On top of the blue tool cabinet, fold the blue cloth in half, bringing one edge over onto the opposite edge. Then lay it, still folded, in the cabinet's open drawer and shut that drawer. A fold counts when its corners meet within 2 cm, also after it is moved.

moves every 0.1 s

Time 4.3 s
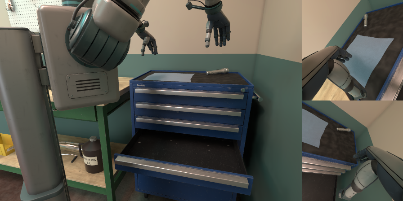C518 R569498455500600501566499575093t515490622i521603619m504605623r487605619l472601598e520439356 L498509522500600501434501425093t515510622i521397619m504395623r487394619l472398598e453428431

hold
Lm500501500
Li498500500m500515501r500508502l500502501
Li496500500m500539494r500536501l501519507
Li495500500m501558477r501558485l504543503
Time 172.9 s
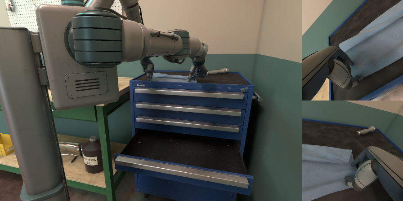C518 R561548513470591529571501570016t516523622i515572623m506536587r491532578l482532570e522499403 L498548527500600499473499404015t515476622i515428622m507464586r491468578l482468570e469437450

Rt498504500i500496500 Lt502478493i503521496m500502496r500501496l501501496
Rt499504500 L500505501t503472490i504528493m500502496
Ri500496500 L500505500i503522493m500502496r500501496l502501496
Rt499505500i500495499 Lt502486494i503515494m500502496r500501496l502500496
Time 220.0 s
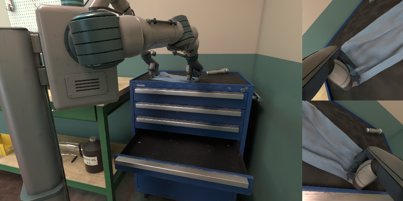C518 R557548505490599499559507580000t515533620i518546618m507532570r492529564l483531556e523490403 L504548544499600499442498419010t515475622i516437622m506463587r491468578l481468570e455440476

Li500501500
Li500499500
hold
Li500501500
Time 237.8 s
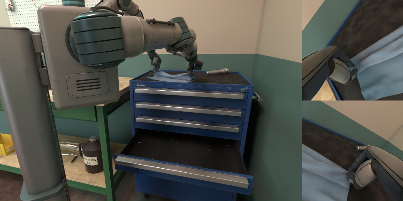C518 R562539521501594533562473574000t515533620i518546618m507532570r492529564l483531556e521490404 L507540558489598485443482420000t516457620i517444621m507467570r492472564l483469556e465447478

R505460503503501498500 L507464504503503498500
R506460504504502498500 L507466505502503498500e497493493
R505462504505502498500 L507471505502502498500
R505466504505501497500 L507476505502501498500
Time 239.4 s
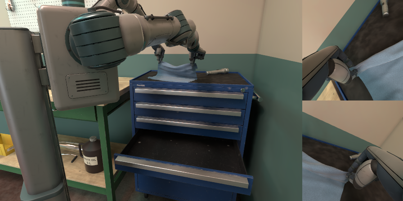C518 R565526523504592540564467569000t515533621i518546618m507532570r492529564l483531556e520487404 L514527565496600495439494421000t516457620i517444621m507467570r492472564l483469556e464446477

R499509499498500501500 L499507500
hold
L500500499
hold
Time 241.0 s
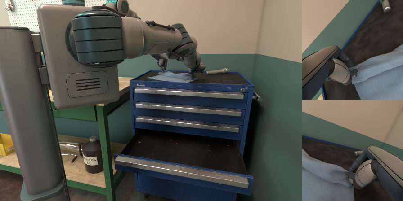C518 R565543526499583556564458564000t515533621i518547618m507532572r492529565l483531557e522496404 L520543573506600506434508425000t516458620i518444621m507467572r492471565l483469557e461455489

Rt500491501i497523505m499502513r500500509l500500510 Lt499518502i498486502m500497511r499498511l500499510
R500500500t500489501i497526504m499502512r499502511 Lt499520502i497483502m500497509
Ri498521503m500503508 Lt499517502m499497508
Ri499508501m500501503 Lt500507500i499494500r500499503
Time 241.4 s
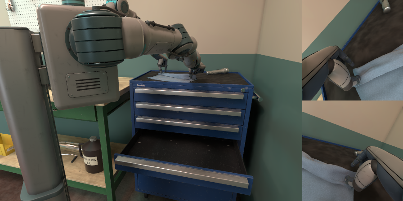C518 R565543526499583556564458564015t515524622i515573623m506535585r491531577l483531566e522496404 L520543573506600506434509425016t515477622i515428623m506464585r491470575l483468566e461455489

Ri500501500m500501502r500501502l499501505 Lr500499503l500499502
Ll500499502
Rm500501501 Ll500499504
R500498500t500498500i500503500 L500498500t500503500i500497500
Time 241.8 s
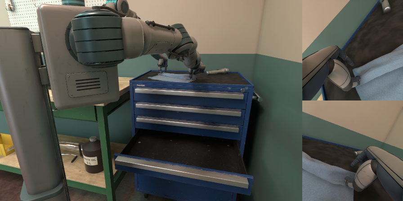C518 R565543526499583556564458564017t515522622i515572623m506536586r491531578l482532570e522496404 L520543573506600506434509425016t515477621i515428623m506463587r491469578l482467569e461455489

R500488499 L500488498l500500502
R499477495 L498477495l500500501
R496473486e516466482 L495473487l500500501
R494476480e519467475 L494476481
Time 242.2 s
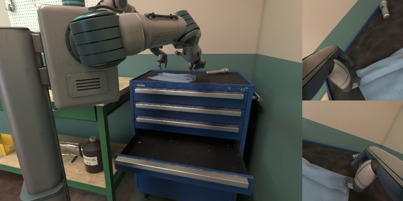C518 R564534522499583556564458564020t515521622i515575623m506537587r491531578l481532570e525488400 L519534570506600506434509425020t515480621i515425623m506463587r491468579l482468570e459450485

R495485486 L495486486
R498495495 L499495495
hold
hold
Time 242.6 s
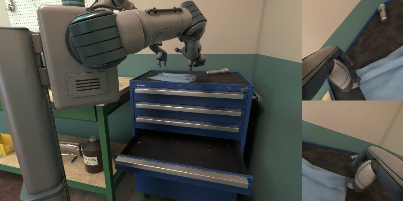C518 R563532520499583556564458564020t515521622i515575623m506537587r491531578l481532570e529483395 L519532567506600506434509425020t515480621i515425623m506463587r491468579l482468570e458446482

hold
hold
hold
R500500499 L500499499
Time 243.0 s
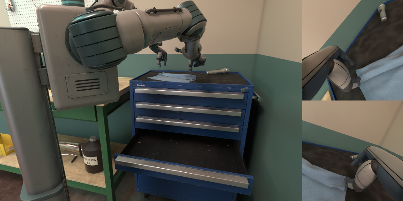C518 R563531520499583556564458564020t515521622i515575623m506537587r491531578l481532570e529483395 L519531567506600506434509425020t515480621i515425623m506463587r491468579l482468570e458446482

R500500500
hold
hold
R497500498498500499500t500501500i500498500 L494501495500499500500i500499500
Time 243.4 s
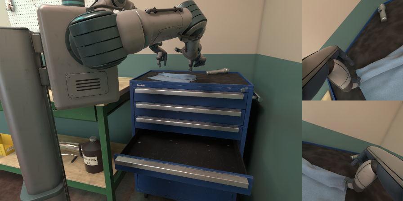C518 R563531519499583555564458564020t515521622i515575623m506537587r491531578l481532570e529482395 L518531566506600506434509425020t515480621i515425623m506463587r491468579l482468570e458446482

R495500496495500499500 L488502490499498501500t501492499i501506500m500501499r500501498l500501500
R493500492491499499500 L481502485498497502500t500498500i500502500m500501500r500500499l500500501
R491499490488499499500 L475503480497497502500t501489498i501510499m500501498r500501498l500500499
R489500489486499498500 L471504476497496503500t499501501i499500500m500500501r500500499l500499501
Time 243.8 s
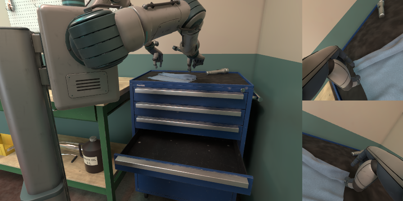C518 R560532516501590543563466570018t515521622i515573623m506537587r491531578l481532570e528477395 L510533559504600503437505422010t516473621i516431623m506464586r491469578l482468569e455441478

R488500489486499498500 L470504475497496503500t499503501i499498500r500500499
R490500490488499499500 L474503479497496503500r500500501
R492500492490499499500 L479503483497497503500
R495500494492499499500 L486503489498498502500t500501500
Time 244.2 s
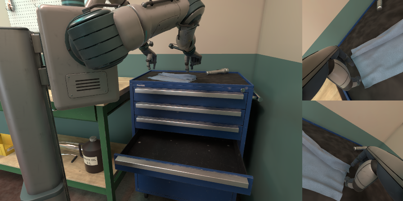C518 R556532511503596528561476576018t515522622i515573623m506537587r491531578l481532570e527474395 L500534549500600500441500419017t515478622i515428623m506464587r491469579l482467570e451435471

R497500497495499499500 L492502493i500499500r500500499
R499500499 L496501497
L499500499
hold
hold
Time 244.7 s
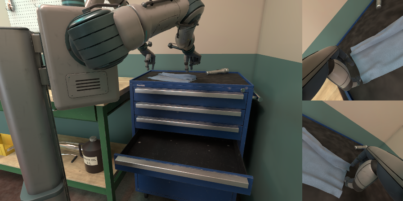C518 R556532510504597525560478577018t515522622i515573623m506537587r491531578l481532570e526474395 L498534548500600499442499419017t515478622i515427623m506464587r491469578l482467570e450434470

hold
hold
R500501501 L500501502
hold
R500501501
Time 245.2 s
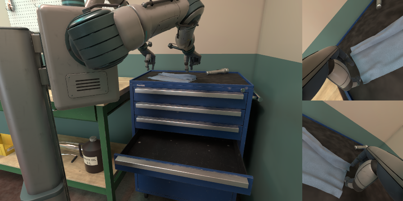C518 R556532510503597525560478577018t515522622i515573623m506537587r491531578l481532570e526474395 L498535549499600499442499419017t515478622i515427623m506464587r491469578l482467570e450434470

hold
hold
R499503499497500501500t500501500 L500503500t500499500i500501500
R497507498495499502500 L500506499t501492499i501505500m500500498r500500498l501500500
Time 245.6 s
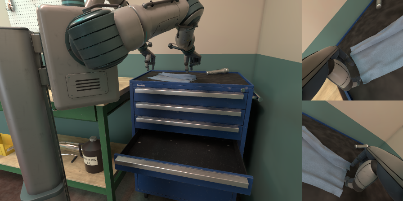C518 R556533510503597522560481577018t515522622i515573623m506537587r491531578l481532570e526475395 L498535548500600499442499419016t515477622i515428623m506464587r491469578l482467570e450434471

R495512497492499503500 L500510499t500499500i500501500m500500499r500500499
R494515495489499503500 L500513499t501489498i501509499m500500498r500501498l501500499
R493515495488498503500 L499514499t499503500i499498500m500500501r499500500l500500501
R493515495489498504500 L499513499t500503500r499500500
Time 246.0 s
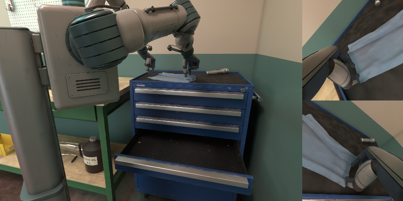C518 R553539507498600507559496581017t515522622i515573623m506537587r491531578l481532570e525479399 L498541548500600499442499419009t515472621i516432623m506464586r491469578l482468570e450436474

R495514496492499503500 L500511499r500500501
R497512497495499502500 L500511499500499501500t500503501
R499511499 L500511499r500500499
R500511499 L501511500500500500500r500500499
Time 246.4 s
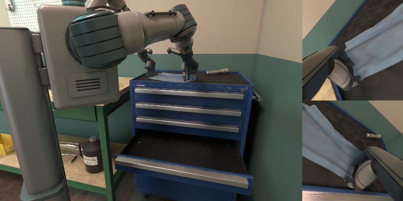C518 R552545506496600500558502581017t515522622i515573623m506537587r491531578l481532570e523483401 L498546548499600499442498418015t515477622i515429623m506464587r491469579l482468571e450438476

R500507500 L500507500
hold
hold
R500500499 L500500500
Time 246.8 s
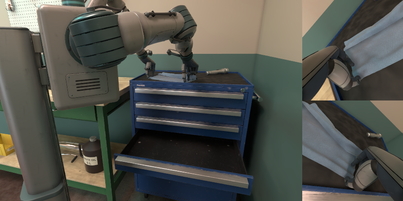C518 R552546506496600500558502581017t515522622i515573623m506537587r491531578l481532570e523484401 L498547548499600499442499418015t515477622i515429623m506464587r491469579l482468571e450438478

hold
hold
R500502500 L500502500
R500504500 L500503500
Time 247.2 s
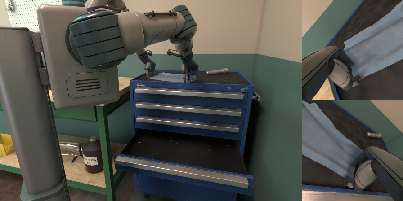C518 R552547506496600500558502581017t515522622i515573623m506537587r491531578l481532570e523484401 L498547548499600499442499418015t515477622i515429623m506464587r491469579l482468571e450439478

R500505500 L500504500
R500504500 L500504500
R500504500 L500506500
R500505501
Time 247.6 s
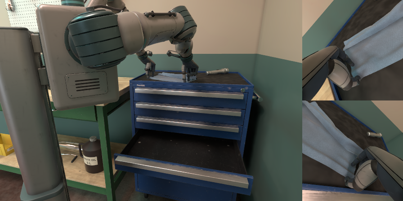C518 R552548506496600501558502581018t515522622i515574623m506537587r491531578l481532570e523485401 L498548548499600499442499418015t515477622i515429623m506464587r491469579l482468571e450439479

L500505500
R500506501i500499499
Ri500499499
R500506501499500500500 L500506500
